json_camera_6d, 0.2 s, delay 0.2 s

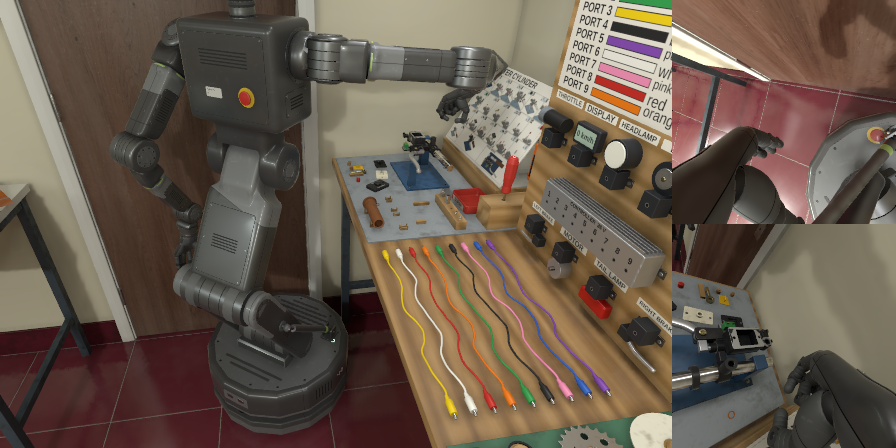R 384 -335 1449, 9 79 61, -75 -35 56, 10, tips 18 29 106, 18 65 108, 6 43 74, -10 40 66, -21 39 60. L -476 153 1540, 43 89 15, 76 -27 -59, 96, tips 15 12 123, 21 -106 124, 4 -106 125, -13 -107 122, -28 -104 102. Base. Camera 1484, 0 -84 -54
{"right": {"position": [0.384, -0.335, 1.449], "rotation": [-0.653, 0.505, -0.564, -0.753, -0.347, 0.559], "gripper": 0.010, "thumb": [0.018, 0.029, 0.106], "index": [0.018, 0.065, 0.108], "middle": [0.006, 0.043, 0.074], "ring": [-0.010, 0.040, 0.066], "little": [-0.021, 0.039, 0.060]}, "left": {"position": [-0.476, 0.153, 1.540], "rotation": [0.483, -0.365, 0.796, 0.761, -0.275, -0.588], "gripper": 0.096, "thumb": [0.015, 0.012, 0.123], "index": [0.021, -0.106, 0.124], "middle": [0.004, -0.106, 0.125], "ring": [-0.013, -0.107, 0.122], "little": [-0.028, -0.104, 0.102]}, "base": [0.000, 0.000, 0.000]}

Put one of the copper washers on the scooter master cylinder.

{"right": {"position": [0.383, -0.318, 1.460], "rotation": [-0.653, 0.506, -0.564, -0.753, -0.347, 0.560], "gripper": 0.010, "thumb": [0.018, 0.029, 0.106], "index": [0.018, 0.065, 0.108], "middle": [0.006, 0.044, 0.073], "ring": [-0.010, 0.041, 0.066], "little": [-0.021, 0.039, 0.059]}, "left": {"position": [-0.477, 0.154, 1.540], "rotation": [0.483, -0.366, 0.795, 0.761, -0.274, -0.588], "gripper": 0.096, "thumb": [0.015, 0.012, 0.123], "index": [0.021, -0.106, 0.124], "middle": [0.004, -0.106, 0.125], "ring": [-0.013, -0.107, 0.122], "little": [-0.028, -0.104, 0.102]}, "base": [0.000, 0.000, 0.000]}
